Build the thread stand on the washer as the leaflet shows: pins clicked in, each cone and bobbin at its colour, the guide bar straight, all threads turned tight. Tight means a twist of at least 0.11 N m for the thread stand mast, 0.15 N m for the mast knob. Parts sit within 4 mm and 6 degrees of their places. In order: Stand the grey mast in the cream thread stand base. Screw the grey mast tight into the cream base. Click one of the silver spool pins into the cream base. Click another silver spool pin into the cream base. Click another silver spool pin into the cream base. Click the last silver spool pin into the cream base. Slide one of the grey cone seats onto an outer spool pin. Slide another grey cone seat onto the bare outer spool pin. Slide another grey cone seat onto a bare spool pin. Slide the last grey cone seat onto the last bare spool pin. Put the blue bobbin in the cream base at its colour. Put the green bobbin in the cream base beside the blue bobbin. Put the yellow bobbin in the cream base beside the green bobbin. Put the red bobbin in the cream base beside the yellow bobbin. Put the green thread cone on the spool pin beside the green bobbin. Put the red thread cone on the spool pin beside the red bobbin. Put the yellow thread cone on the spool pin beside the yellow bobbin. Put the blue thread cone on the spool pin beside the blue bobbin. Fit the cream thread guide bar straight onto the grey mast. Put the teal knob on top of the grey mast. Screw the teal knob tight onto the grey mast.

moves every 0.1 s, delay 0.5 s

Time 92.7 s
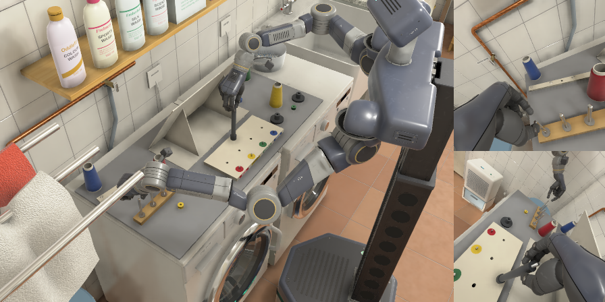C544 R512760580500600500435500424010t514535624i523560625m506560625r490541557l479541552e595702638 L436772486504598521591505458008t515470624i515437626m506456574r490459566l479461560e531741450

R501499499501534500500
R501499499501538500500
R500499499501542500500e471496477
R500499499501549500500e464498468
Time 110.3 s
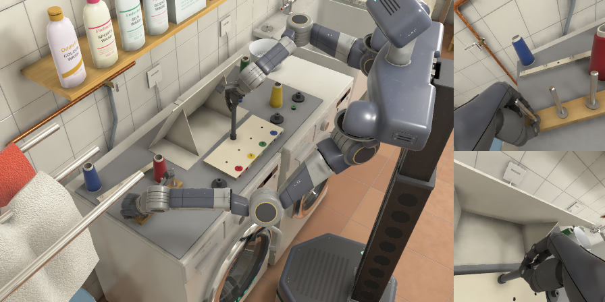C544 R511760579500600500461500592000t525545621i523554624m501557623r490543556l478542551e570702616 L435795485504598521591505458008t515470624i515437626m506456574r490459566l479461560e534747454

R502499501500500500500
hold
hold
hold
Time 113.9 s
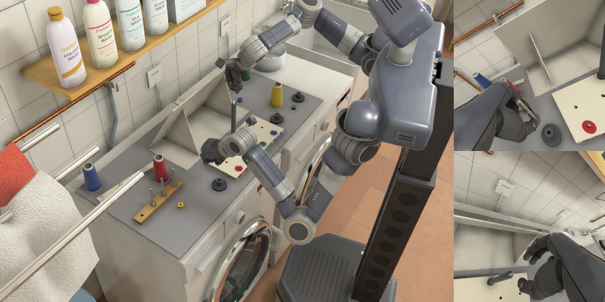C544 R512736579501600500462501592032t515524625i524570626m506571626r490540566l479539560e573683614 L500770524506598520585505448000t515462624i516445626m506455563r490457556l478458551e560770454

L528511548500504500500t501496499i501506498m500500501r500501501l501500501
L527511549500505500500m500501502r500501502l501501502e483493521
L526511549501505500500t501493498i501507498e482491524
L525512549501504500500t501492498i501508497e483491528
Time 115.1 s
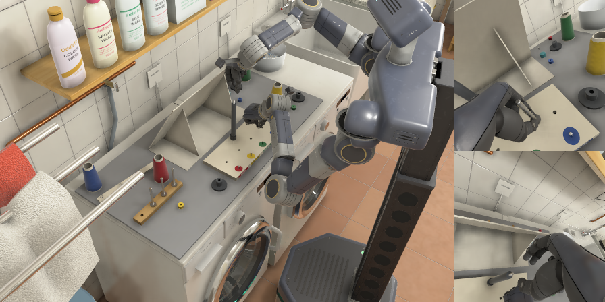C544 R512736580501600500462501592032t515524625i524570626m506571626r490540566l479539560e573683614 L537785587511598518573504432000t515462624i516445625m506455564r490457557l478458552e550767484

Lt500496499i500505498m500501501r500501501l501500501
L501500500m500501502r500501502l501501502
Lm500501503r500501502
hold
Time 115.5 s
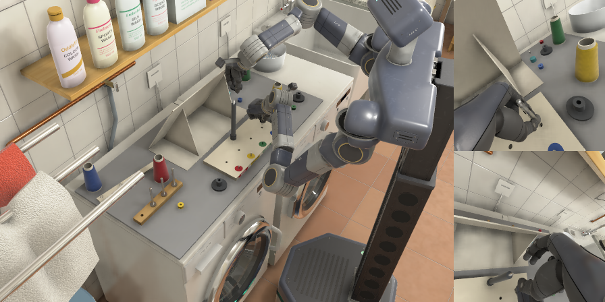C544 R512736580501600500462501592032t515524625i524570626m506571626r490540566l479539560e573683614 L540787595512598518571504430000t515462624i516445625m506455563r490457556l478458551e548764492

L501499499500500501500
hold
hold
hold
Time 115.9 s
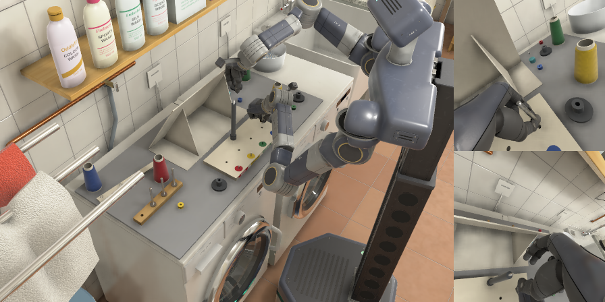C544 R512736580501600500462501592032t515524625i524570626m506571626r490540566l479539560e573683614 L540788596512598518571505430000t515463624i516445625m507456565r490458558l479459552e548764493

hold
L500499499
L499500498
L499501498
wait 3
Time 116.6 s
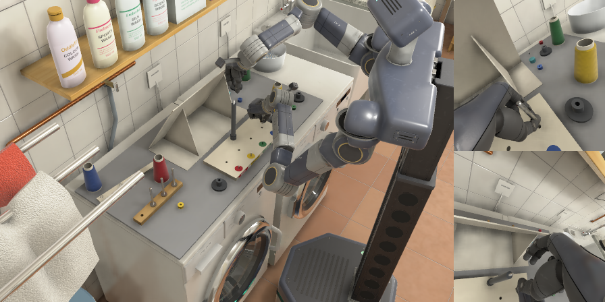C544 R512736580501600500462501592032t515524625i524570626m506571626r490540566l479539560e573683614 L540788596511598518571505430000t515463624i516445625m507456566r490458558l479459553e549764493

L501501498500501498500
L501503496500502497500
L500504497
L500504498e498499498
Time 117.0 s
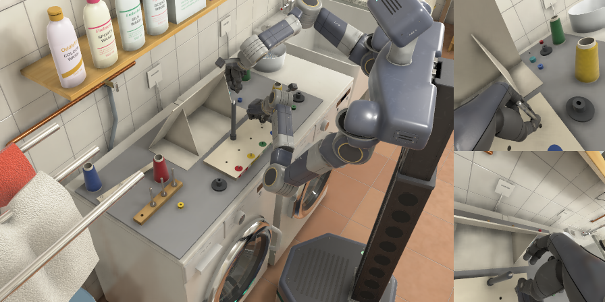C544 R512736580501600500462501592032t515524625i524570626m506571626r490540566l479539560e573683614 L540788596511598518571505430000t515463624i516445625m507456566r490458558l479459553e549764493

L501503499
L501502500
L502504500
L501505499
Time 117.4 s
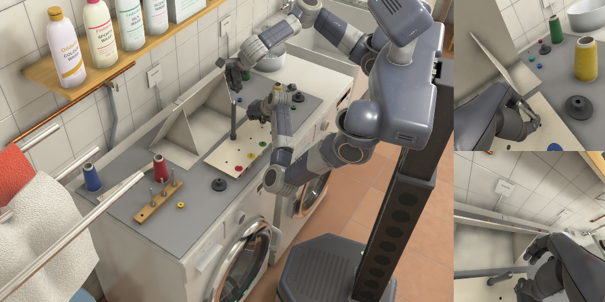C544 R512736580501600500462501592032t515524625i524570626m506571626r490540566l479539560e573683614 L540789595514597518570503429000t515463624i516445625m507456566r490458558l479459553e549764492

L501505499
L501505499
L501504499
L501503499t501494498i501506498r500500501l500500501
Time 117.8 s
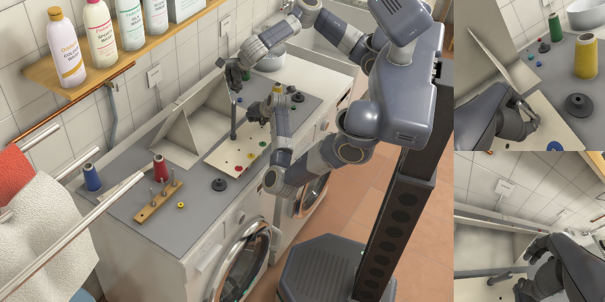C544 R512736580501600500462501592032t515524625i524570626m506571626r490540566l479539560e573683614 L540790595514597518570503429000t515463624i516445625m507456566r490458558l479459553e549764491

Lt501493498i501507498m500500499r499500500
Lt501492497i501508497m500499498r500499499l500499499
L502503499t501491497i502510497r500499498
L502506499499500499500t501490497i502512496m500499498r500499498l500499498
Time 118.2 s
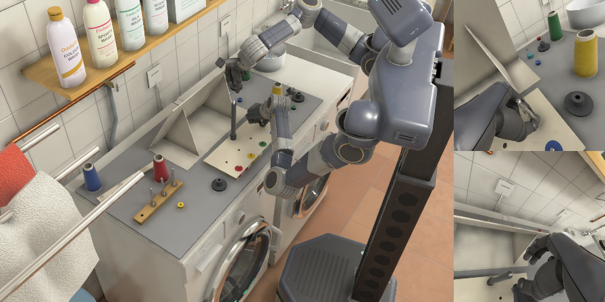C544 R512736580501600500462501592032t515524625i524570626m506571626r490540566l479539560e573683614 L540792595514597518570503429000t515463624i516445625m507456566r490458558l479459553e549765490

L502509499
L502511499r500500499
L502512499i502511496m500500499
hold
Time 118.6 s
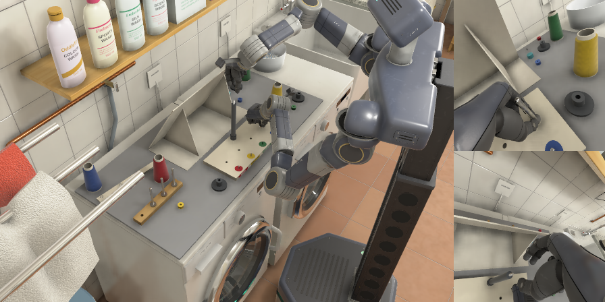C544 R512736580501600500462501592032t515524625i524570626m506571626r490540566l479539560e573683614 L539793595514597518570504429000t515462624i516445625m507456565r490458559l478459553e550765490

hold
L503502499
L503498499
L502497499
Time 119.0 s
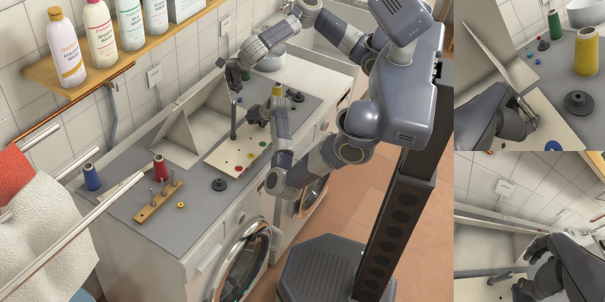C544 R512736579501600500462501592032t515524625i524570626m506571626r490540566l479539560e573683614 L539794595514597519570503429000t515462624i516445625m507455564r490457557l478458551e550765490

hold
Lt501493497i501508497
Lt501492497i501509497
Lt500494498i501507498
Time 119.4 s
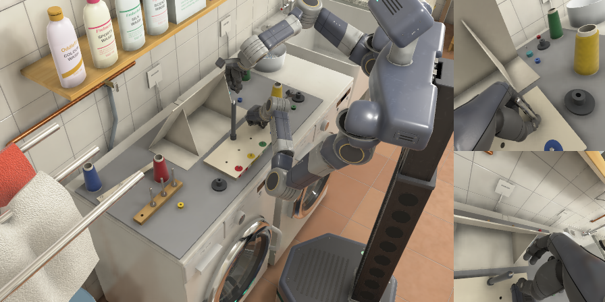C544 R512736579501600500462501592032t515524625i524570626m506571626r490540566l479539560e573683614 L539795595514597518570503429000t515462624i516445626m507455563r490457556l478458551e550766490

L501498499500501500500t500498500i500503499
L501498499501502500500t500501501i501500500
Lt500502500i500498499
Lt501503500i500497500
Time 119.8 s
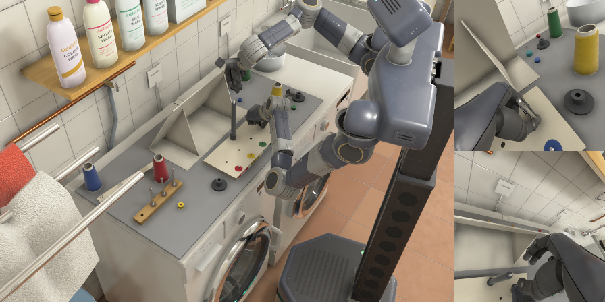C544 R512736580501600500462501592032t515524625i524570626m506571626r490540566l479539560e573683614 L540794595515597517570502429000t515462624i516445626m507455563r490457556l478458551e550765490

Lt501504500i500496500
L501498500t500505500i499495500m500502503r500501502l501502502
L501489500m500501504r500502506l500501502
L500478499t500502500m500501507r500502506l500502505
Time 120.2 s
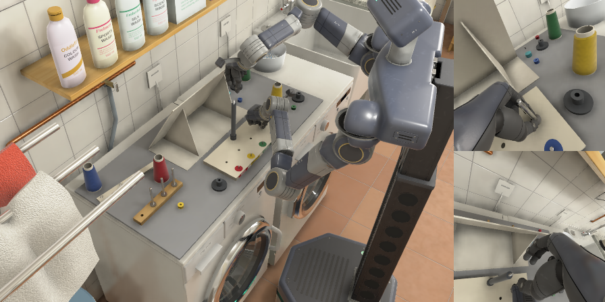C544 R512736580501600500462501592032t515524625i524570626m506571626r490540566l479539560e573683614 L540794595515597518569503428000t514463625i516443626m507455563r490457556l478458551e550765490

L500465499m500500505r500501503l500500504e486487508
L501459499r500500502l500500502
L501466498m500500502r500500502l500500502
L500478495m500500502
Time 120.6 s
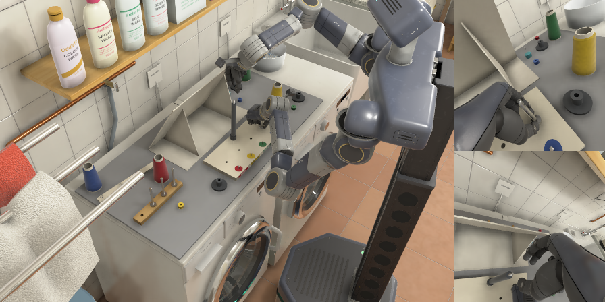C544 R512736580501600500462501592032t515524625i524570626m506571626r490540566l479539560e573683614 L540793595515597518569503428006t515468624i516438626m507456565r490458558l478459552e550765490

L497485485500499501500m500500502r500500502
L493489472500498501500m499500502r500500502l501500501
L489491458500496500500m499500502l501500501
L484491450500495500500e506511465
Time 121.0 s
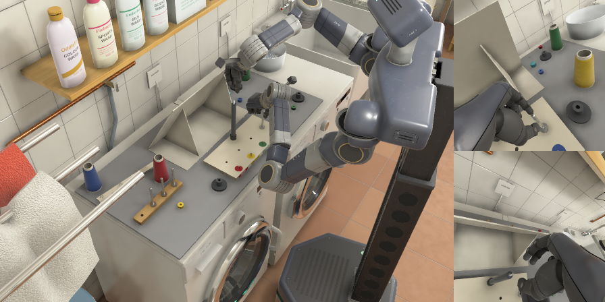C544 R512736580501600500462501592032t515524625i524570626m506571626r490540566l479539560e573683614 L540778595515597518569503428008t515469624i515437626m507456570r490459563l478460556e545761493

L481492447499496501500l500501501e508510464
L479494448499496501500e512511465
L475496450500496500500e514510468
L472496451499496500500e514508471
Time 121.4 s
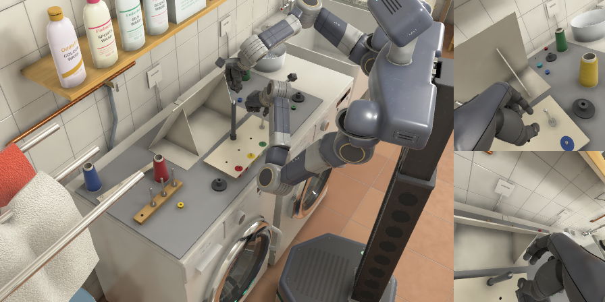C544 R512736580501600500462501592032t515524625i524570626m506571626r490540566l479539560e573683614 L537772586514597519571504429008t515469624i515437626m506457573r490460565l478460558e544761490

L469497453499496500500e512505475
L466498455499497501500e509502477
L463499458500497501500e505499480
L460500461500497500500
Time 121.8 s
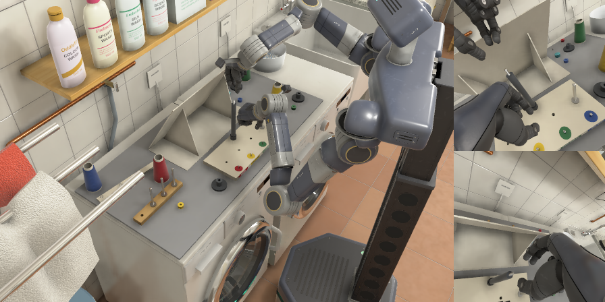C544 R512736579501600500462501592032t515524625i524570626m506571626r490540566l479539560e573683614 L528769563511597520576505435008t515469624i515437626m506457574r490460566l478461560e549766475

L458500463
L457501465500498501500
L455502466
L454502468499498500500
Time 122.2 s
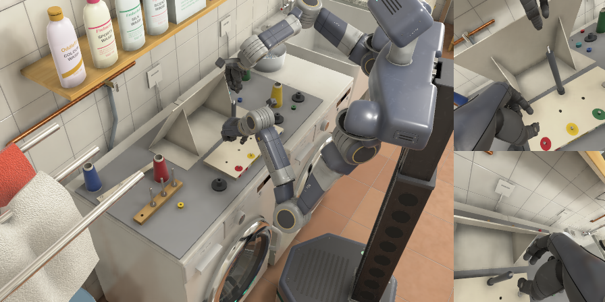C544 R512736580501600500462501592032t515524625i524570626m506571626r490540566l479539560e573683614 L513768542509598520579505439008t515469624i515437626m506457574r490460566l478461560e555769463

L453503469
L453503471500499501500e483483491
L453504472e482481492
L453504472500499501500e479479495
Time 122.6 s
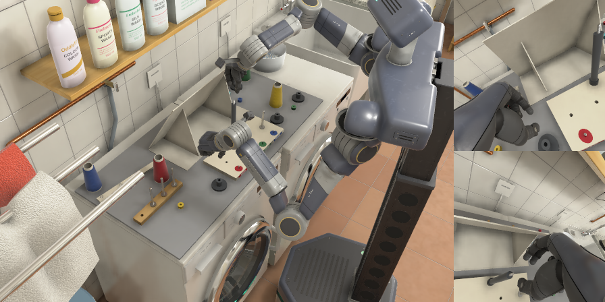C544 R512736579501600500462501592032t515524625i524570626m506571626r490540566l479539560e573683614 L494768526509597521581505441008t515469624i515437626m506457574r490460566l478461560e554767456

L453504473
L454504475
L461503480
L471502486
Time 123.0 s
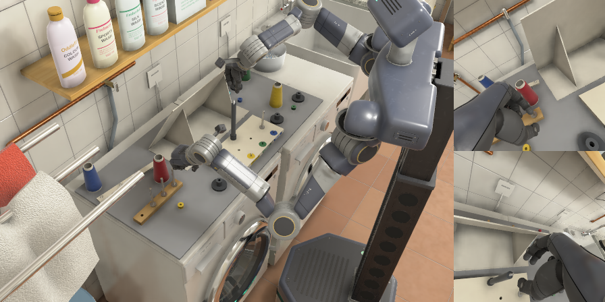C544 R512736579501600500462501592032t515524625i524570626m506571626r490540566l479539560e573683614 L472770512509598520582505442008t515469624i515437626m506457574r490460566l478461560e547761452

L482501491
L491500496
L497499499500499501500
hold
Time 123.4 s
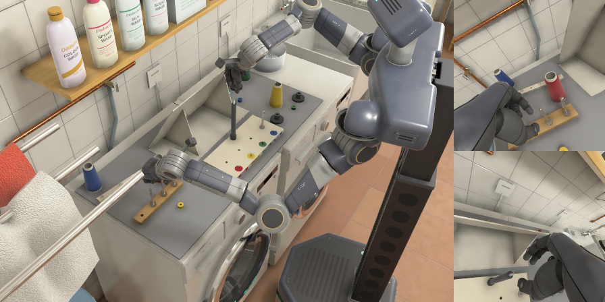C544 R512736579501600500462500592032t515524625i524570626m506571626r490540566l479539560e573683614 L451772500509597521582505443008t515469624i515437626m506457574r490460566l478461560e538751451

hold
hold
hold
hold
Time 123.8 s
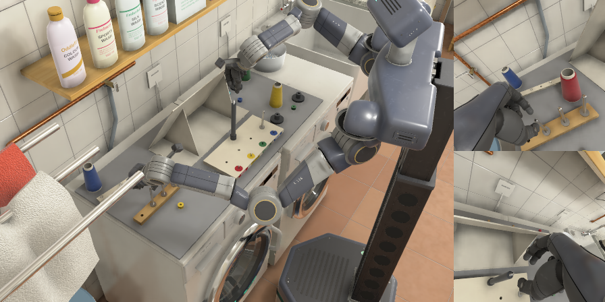C544 R512736579501600500462500592032t515524625i524570626m506571626r490540566l479539560e573683614 L443773496508598520582505443008t515469624i515437626m506457574r490460566l478461560e532744452

hold
L502499502
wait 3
L501503501
L501510501499501500500
L501522501
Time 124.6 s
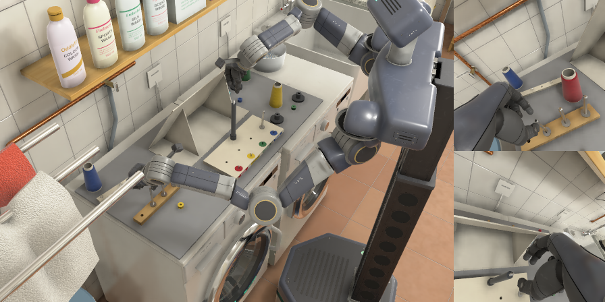C544 R512736579501600500462501592032t515524625i524570626m506571626r490540566l479539560e573683614 L443773497508598521582505444008t515469624i515437626m506457574r490460566l478461560e532745453

L501531501
L501533500
L502531500
L502524501
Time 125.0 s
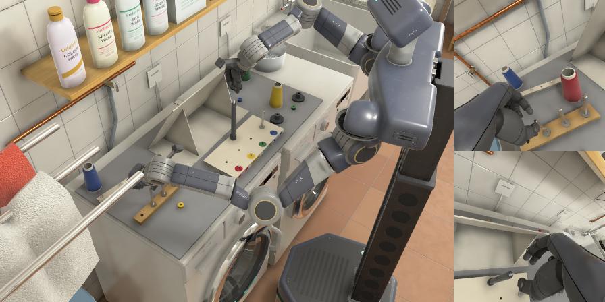C544 R512736579501600500462501592032t515524625i524570626m506571626r490540566l479539560e573683614 L443774497508598520582505443008t515469624i515437626m506457574r490460566l478461560e533745453

L502516501
L501507500
hold
hold
